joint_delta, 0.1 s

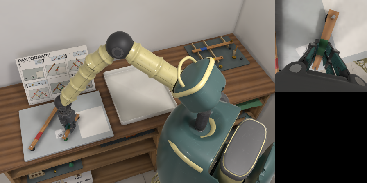R joints 128 -15 23 93 -16 -35 114, 725 114 51, 0 1 -100, -97 -26 0, 21. Torso joints 589. Base. Camera -85 663 1497, 34 -53 -78, -83 -56 1

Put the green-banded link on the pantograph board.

R496498498499500504500489
